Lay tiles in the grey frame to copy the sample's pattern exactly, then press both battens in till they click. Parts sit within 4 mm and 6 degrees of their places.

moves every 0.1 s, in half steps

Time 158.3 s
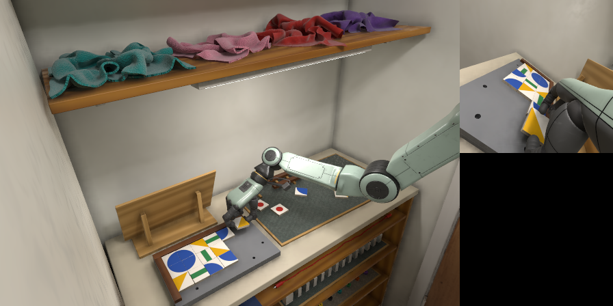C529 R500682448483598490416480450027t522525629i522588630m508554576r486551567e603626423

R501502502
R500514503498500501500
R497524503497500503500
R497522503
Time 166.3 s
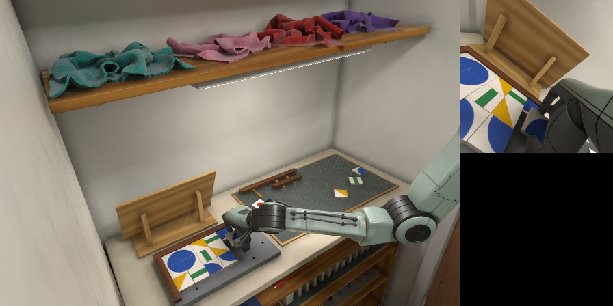C529 R496681430490598518450480584027t522525629i522588630m508554576r486552567e607634392

R496506495
hold
hold
R498512501497500500500
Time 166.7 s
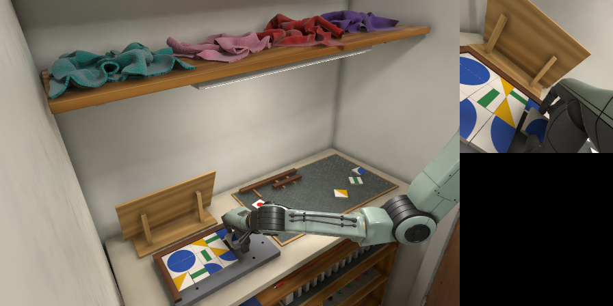C529 R495682430490598518450480584027t522525629i522588630m508554576r486552567e606634391

R498524501
R497522503498500501500
R497514503
R494506502
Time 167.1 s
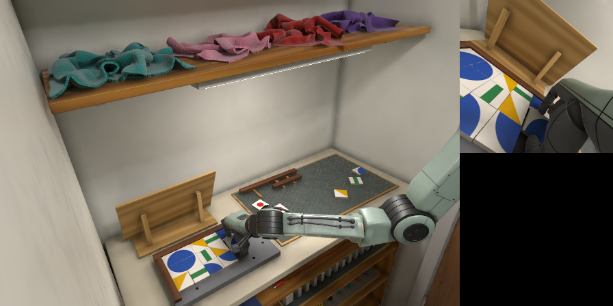C529 R495686430490598517451480585027t522525629i522588630m508554576r486552567e605634392

R494502502
R496500501
hold
hold
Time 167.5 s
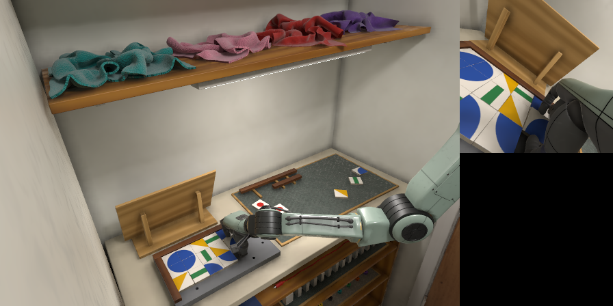C529 R494687430490598517451480585027t522525629i522588630m508554576r486552567e605633392

hold
R500500500t500503499i501496499
Rt499500500i500499500
R500498500t500499500i500501500
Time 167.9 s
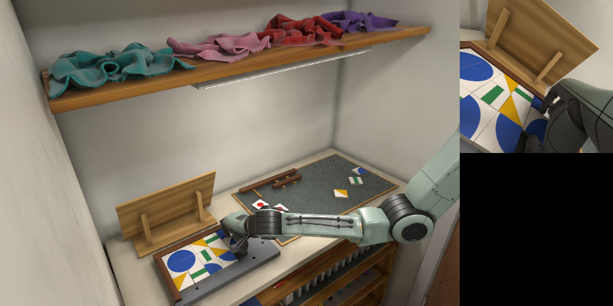C529 R494687430489598517451480585028t522524629i522589630m508554576r486552567e605633392

R500494500
R500490500501500502500t500499500i500501500
R498490501t500498500i500501501
R497494505t498495504i498504506
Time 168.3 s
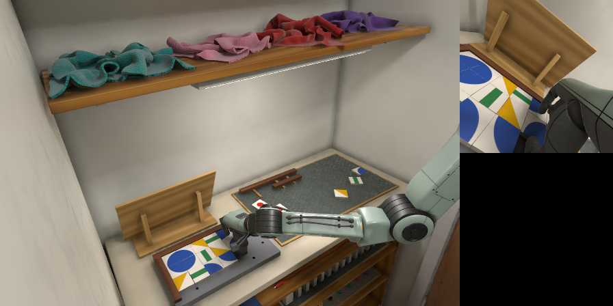C529 R493685430489598517451480585031t522522629i522591631m508554576r486552567e605633392

R495498512t498497504i499503505m500499505r500498505
R495496510m500500507r500497507
R497490503t498500502m500500507r500497508
R500476500m500500507r500499505
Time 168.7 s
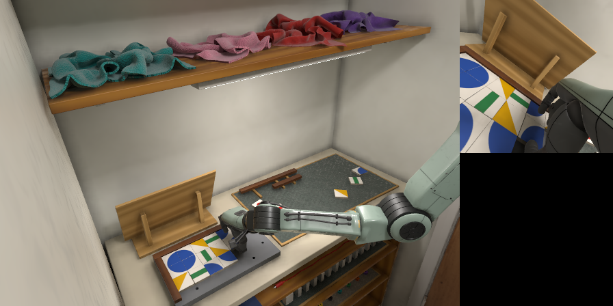C529 R493684432489598517451480585035t520519634i521593636m508553583r486548574e604633393

R507464502502500499500t501500501m500499505r500500503
R535474523t502500500m500499504r500500503
R565492545499502498500m500500502
R586500563496502498500m500500502r500500502
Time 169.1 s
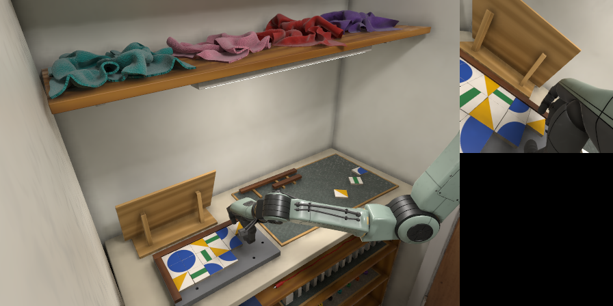C529 R502679438490598517451481585034t521519634i521593636m508552588r486548579e610636394

R595498571496502498500
R601500574497502497500
R599500573497502497500
R598500571497504497500
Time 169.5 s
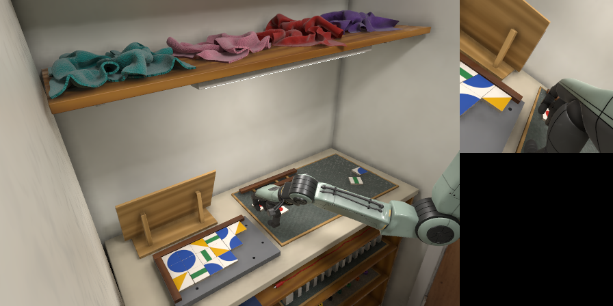C529 R525678454491599514452484586034t521519634i521593636m508552589r486548579e627641396

R599500573496504495500
R599500573
R599498573497502497500
R598498571497504497500
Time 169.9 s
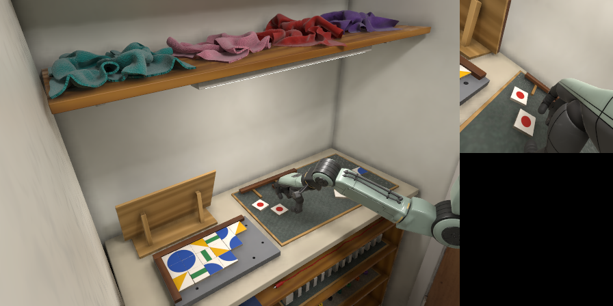C529 R548678470493599511453487587034t521519634i521593636m508552589r486548579e640643395

R598498571497504497500
R598500571497502497500
R599498573497502497500
R599498573497504497500
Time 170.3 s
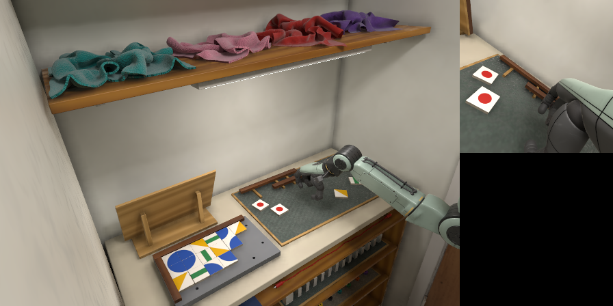C529 R571678485495600508454491589034t521519634i521593636m508552589r486548579e646643393

R598498574497504497500
R597500573499502496500
R598500571499502496500
R598498571497504497500
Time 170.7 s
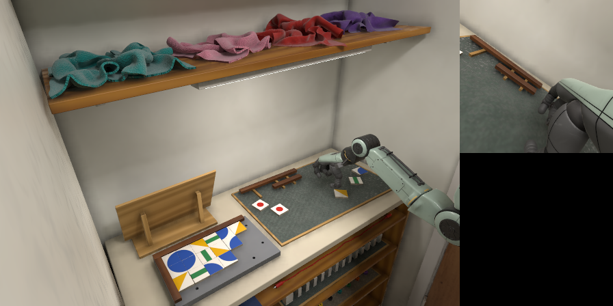C529 R590677499496600506455493589034t521519634i521593636m508552589r486548579e646643395

R599498573497504497500
R599498573497502497500
R598500571496502495500
R598498571496502495500
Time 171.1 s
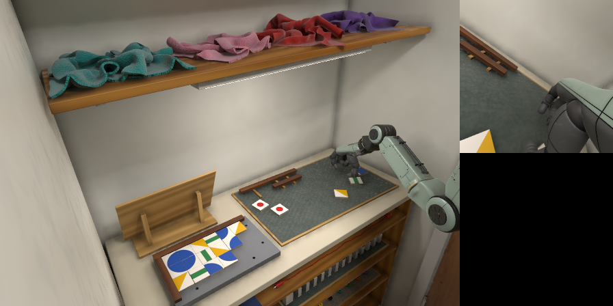C529 R616677516498600503457497590034t521519634i521593636m508552589r486548579e646642405

R598500571497504497500
R597508573497504497500
R591516567497502497500
R564526547
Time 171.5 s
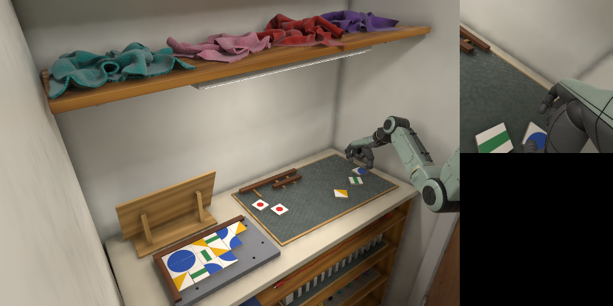C529 R637680531499600500458500591034t521519634i521593636m508552589r486548579e650639420

R538532528500502497500
R516522510
hold
hold
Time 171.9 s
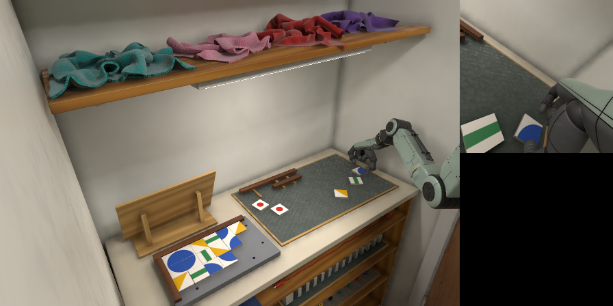C529 R640683533500600500459500591034t521519634i521593636m508552589r486548579e651638423

hold
R498520501
R498538501
R498536501
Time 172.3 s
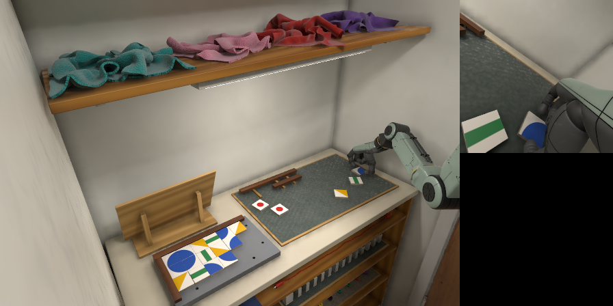C529 R640688533500600500459500591034t521519634i521593636m508552589r486548579e651638422

R500524500
R500512500
hold
hold
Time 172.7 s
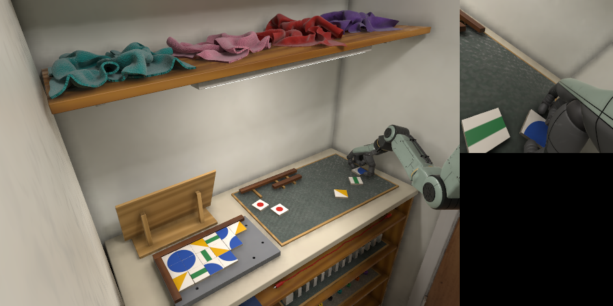C529 R640690533500600500459500591034t521519634i521593635m508552589r486548579e651638422

R500512500t501504495i501496495
R502516499t501507495i501493495
R500518497t501510496i501490496
R499514498t500502501i500500501
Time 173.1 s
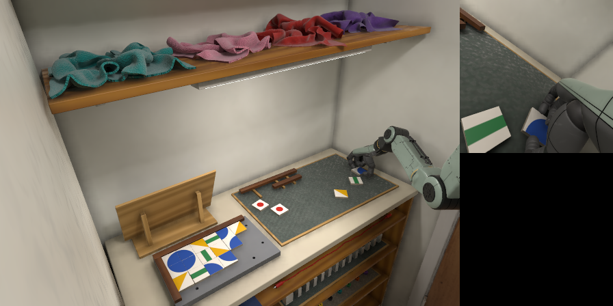C529 R640691534500600501459499591027t522524629i522589631m508552589r486548579e651638422

Ri500498500m500500498r500500499
R500514497t500503501i501495499m500500496r500500496
Rt500504501i501494499
Rt500505500i501493498m500500496r500500496
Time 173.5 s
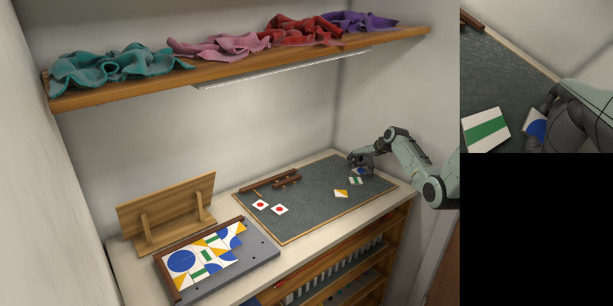C529 R640691534500600501459500591027t522524630i522588630m508552586r486548576e651638422

R500508497t500506498m500500496r500500497
R500502497t500506497m500500496r500500497
R499490498t501507497i501492498m500500496r500501497
R497472497
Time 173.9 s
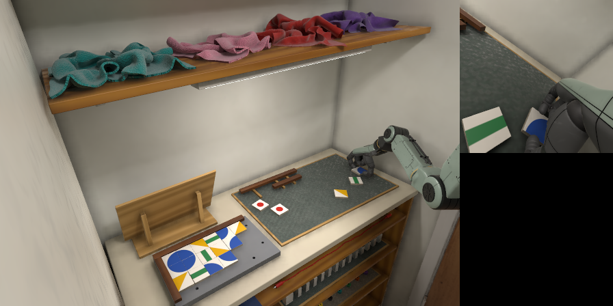C529 R640690533500600500459500591027t522525629i522588630m508552580r486549572e651638422

R492444494500502500500m500500496r500501497
R480428483499506498500
R446442459497518500500m500501497r500501497
R413470435496528498500
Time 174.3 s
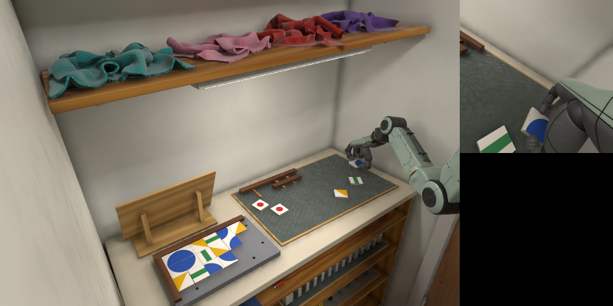C529 R631678527500600499468501595027t522525629i522588630m508553577r486550568e649639418

R399488426496530498500
R398496424494530500500m500501499r500502499
R403500427494530500500
R407500432494530500500
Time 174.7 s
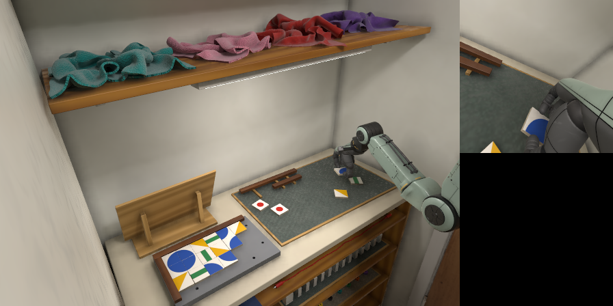C529 R609677511501600496492504600027t522525629i522588630m508554576r486552567e644642407

R406500430496530501500
R402500429496530501500
R402502426493532501500
R403500427493532501500
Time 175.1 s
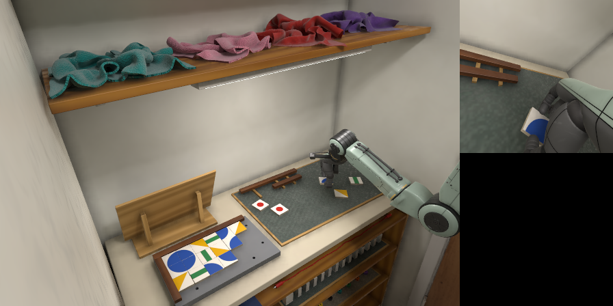C529 R587677495499600493516507598027t522525629i522588630m508554576r486552567e639642403

R402500429494530502500
R401500427494530502500
R398502424494532502500
R397500423493532504500
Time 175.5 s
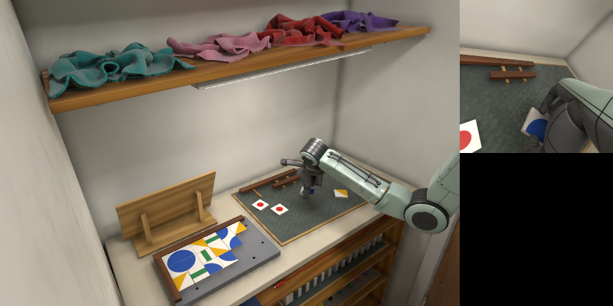C529 R567677481497600491536509593027t522525629i522588630m508554576r486552567e628640405

R397500423491532502500
R399500426491532502500
R396500425493526504500
R396500425494516502500
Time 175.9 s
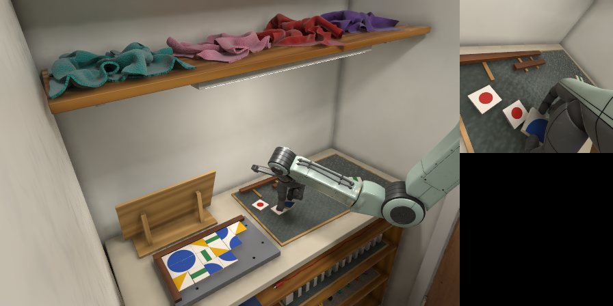C529 R541677462492599489558514580027t522525629i522588630m508554576r486552567e611634407

R398500424494510502500
R398498424494510505500t499506499
R406500430494520505500
R421504441495530504500
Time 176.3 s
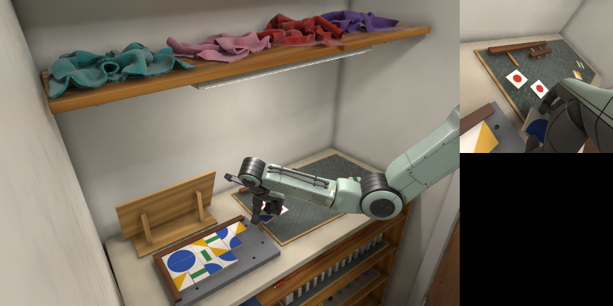C529 R519677446488599488568517572027t521525629i522588630m508554576r486552567e593625405

R432506448495536504500
R441512456495536504500
R454522465497534503500
R470522478497524503500
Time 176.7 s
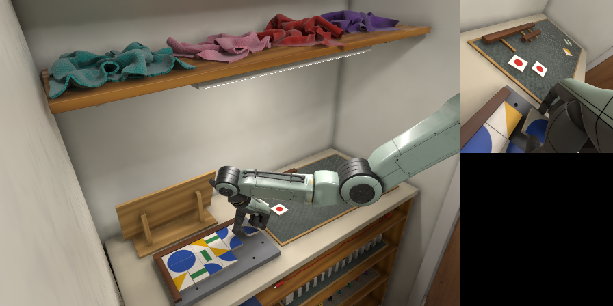C529 R508680438484598490582519553027t521525629i522588630m508554576r486552567e578613405

R488510492
R500500500498502501500
hold
R501500502
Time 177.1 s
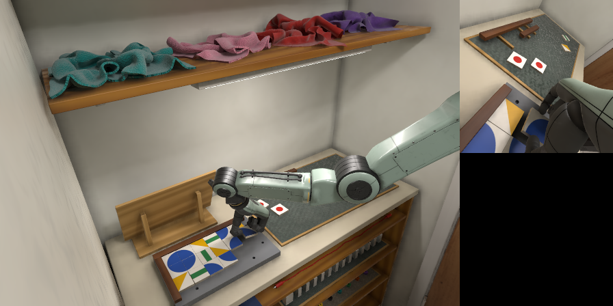C529 R506682437483598490585520549027t521525629i522588630m508554576r486552567e576610405

hold
hold
R500510503
R500520503500502500500
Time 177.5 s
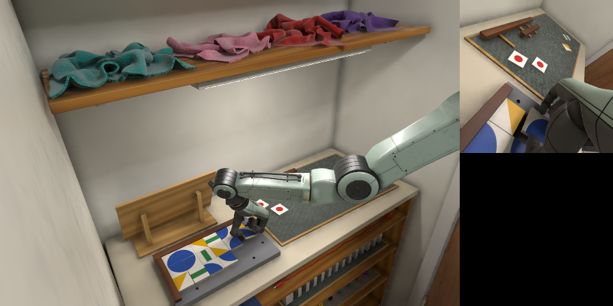C529 R506684437483598490585520549027t521525629i522588630m508554576r486552567e575610405

R498520501
R496514501
R494508502
R494502502
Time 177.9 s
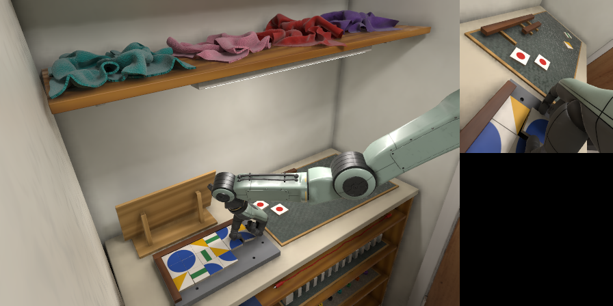C529 R505686437483598490585520549027t521525629i522588630m508554576r486552567e573608406

R496500501
hold
hold
Rt501505499i501494499
Rt500502500i500498500
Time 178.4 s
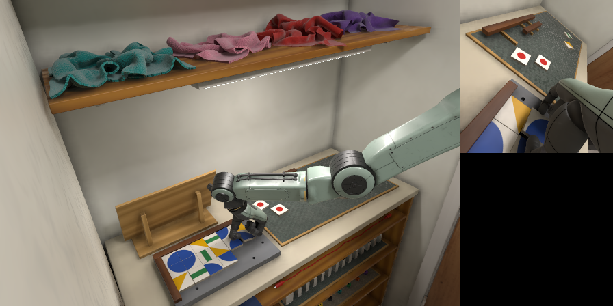C529 R505686437483598490585520549027t521525629i522588630m508554576r486552567e573607406

R502498499t500499500i500501500
R502494499501500502500
R500490500t500499499
R499490498498498501500t500499499i500501500
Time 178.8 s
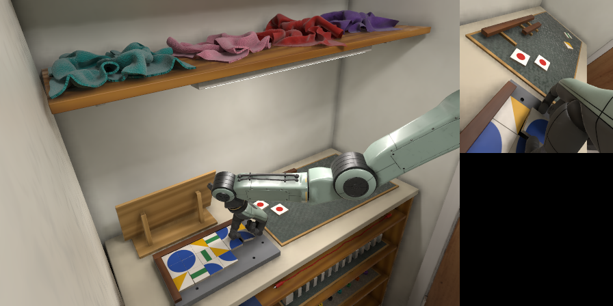C529 R505686437482598490585520549029t521523629i522590631m508554576r486552567e574608406

R493494495t499497502i499503504
R489498493t497495506i498504506m500500501r500499501
R490496495t498497505i499502504m500499506r500498506
R496490498m500498509r500497508
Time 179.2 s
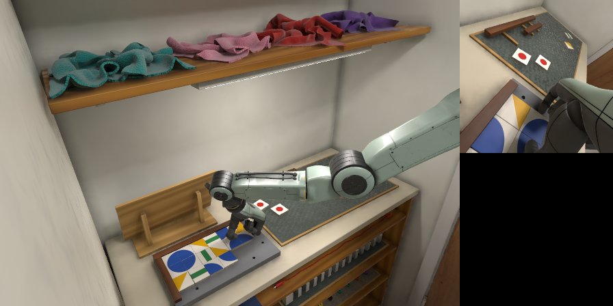C529 R503684436482598489585521549036t519519634i520594636m508554577r486551569e572606406

R500476500r500499506
R508464503500498500500m500500504r500499503
R528474518502488499500t501500500m500500503r500499503
R550492531503478497500m500500504r500499504
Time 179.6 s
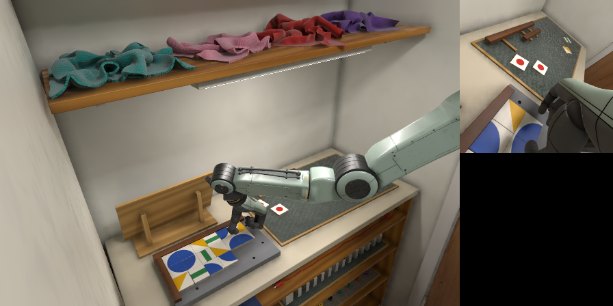C529 R505678438483598489583520553034t520519634i521593636m508552585r487549576e576611405

R564500538502472496500
R571500542502466496500m500500503r500500502
R576500546503464497500r500500501
R584500549505466496500
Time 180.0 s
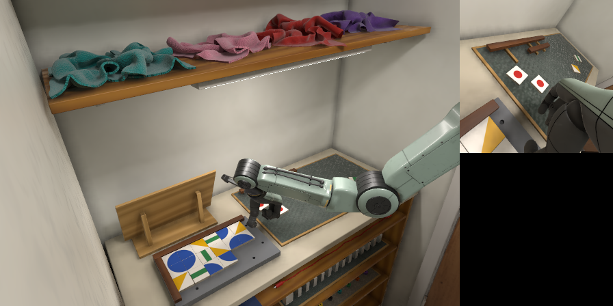C529 R521678446488598487568518571034t520519634i521593636m508552589r486548579e593625405

R598500559506472495500
R607500564506482495500
R613500567506492495500
R613500567507496496500
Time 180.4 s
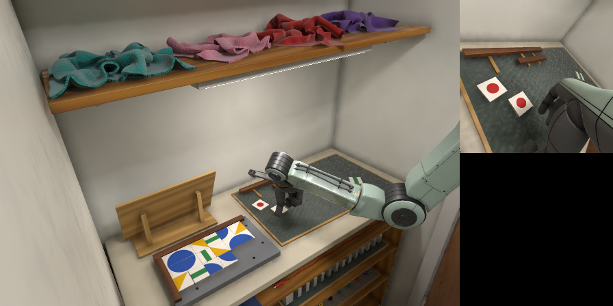C529 R544678460493599489557513581034t520519634i521593636m508552590r486548579e612635405

R611500565507490496500
R613498567506482495500
R613498567506478495500
R611500565507476496500
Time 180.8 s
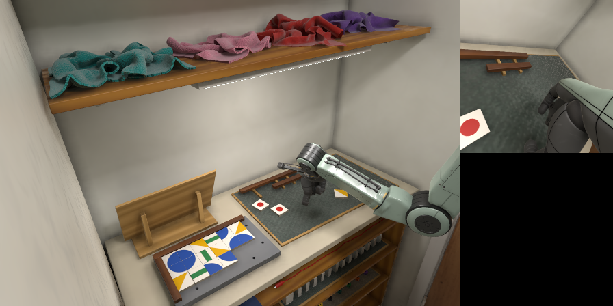C529 R569677474496600492547509588034t520519634i521593636m508552590r486548579e630641403

R611500565509474495500
R610502564510474497500
R606508562509474498500
R595516555507476499500
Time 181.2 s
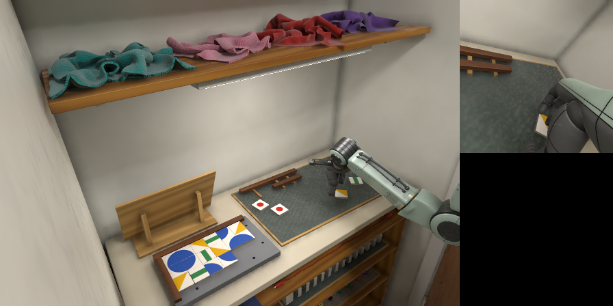C529 R594678488499600497528503596034t520519634i521593636m508552590r486548579e644643396

R569528541506484498500
R542534524506490498500
R518524511
hold
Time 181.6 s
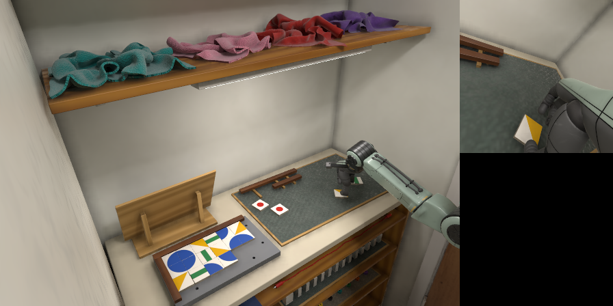C529 R605683494500600500519500598034t520519634i521593636m508552590r486548579e648643391

hold
hold
R500520500
R500540500
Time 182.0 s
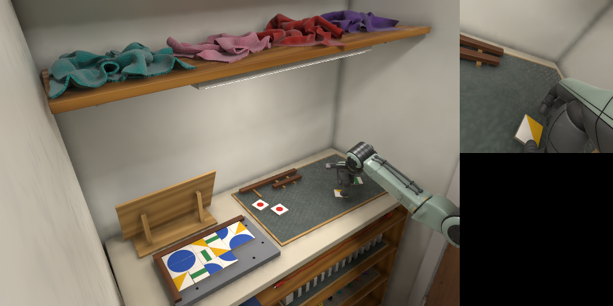C529 R605685494500600500519500598034t520519634i521593636m508552590r486548579e648643391

R500538500
R500524500
R500512500
hold
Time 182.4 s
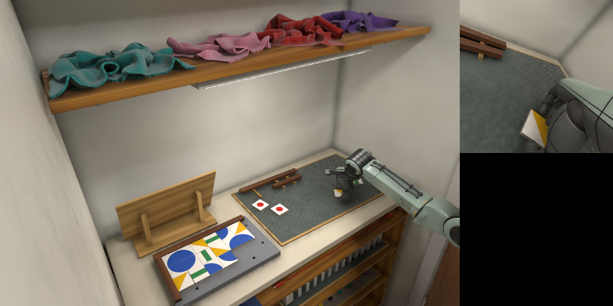C529 R605690494500600501519499598034t520519634i521593635m508552590r486548579e648643390

hold
R500512500t501504495i501496495
R500516500t502507495i502493495
R500518500t502510496i502490496
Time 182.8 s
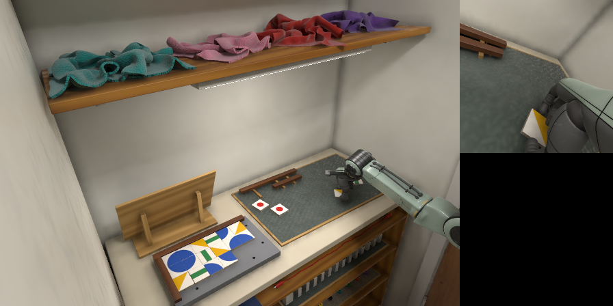C529 R605691494500600500519500598029t521523630i522590631m508552590r486548579e649643390

R500516500t500500502i500500501
Rt500500503i500498501m500500498r500500499
R500514497t500503502i501495500m500500496r500500496
Rt500504501
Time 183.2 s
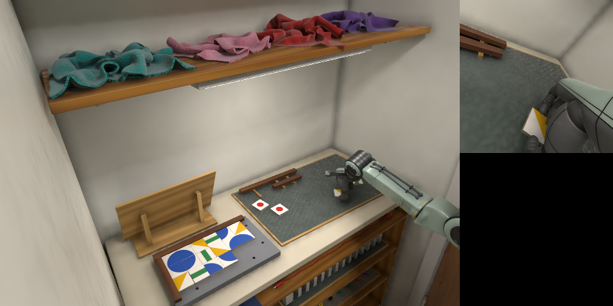C529 R605691494500600501520499598027t522524630i522589631m508552588r486548578e649643390

Rt500505499i501494498m500500496r500500496
R500510497m500500496r500500497
R500504497t500506498i501493498m500500496r500500497
R502490499t500507497i501492498m500500496r500501497
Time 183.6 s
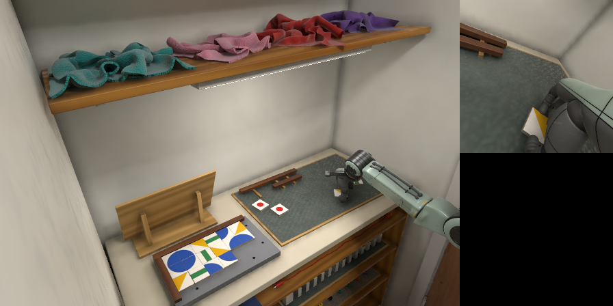C529 R605692494500600500520500598027t522525630i522589630m508552582r487548573e649643390

R500474497
R493446495500502500500m500500496r500501497
R482428489498504501500
R454440468497510500500m500501497r500501497
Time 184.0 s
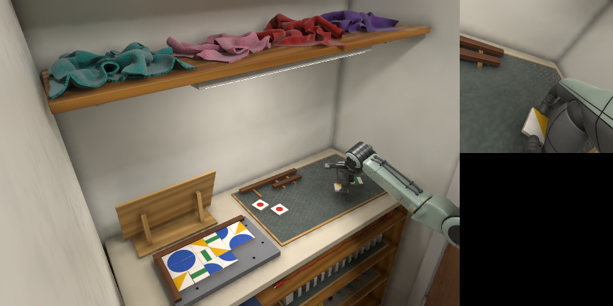C529 R604683493500600500520500598026t521525629i522588630m508552579r486550570e648643392

R425464446494516500500
R406482433494520500500
R400492430494522502500m500501499r500501499
R401498427493522504500
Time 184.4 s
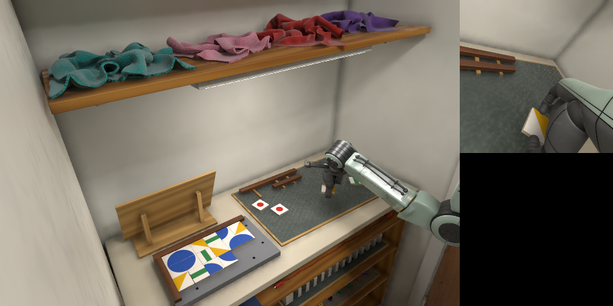C529 R584676479499600498535503594027t521525629i522588630m508554576r486551568e641643397

R401498427491520502500
R400500430491516502500
R400502430493512504500
R401502427493506504500
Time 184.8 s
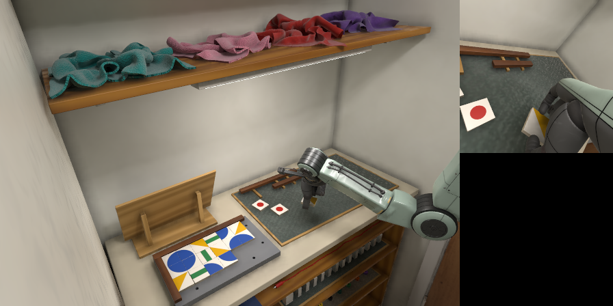C529 R562676464496600494546507588027t521525629i522588630m508554576r486551567e627640401

R401500427490498503500
R402500429490494503500
R402502429493496504500
R401502427494500505500
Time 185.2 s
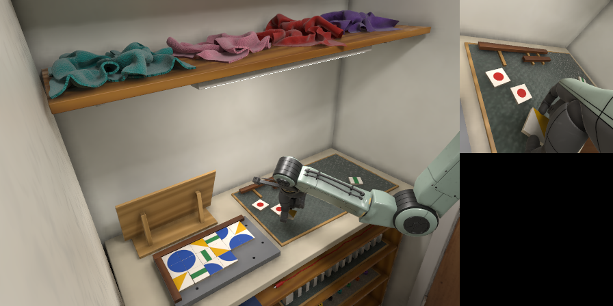C529 R540677448495599488545513589027t521525629i522588630m508554576r486551567e613636401

R402500426493504504500
R403500427493510504500
R406500428495516504500
R418502436495524504500
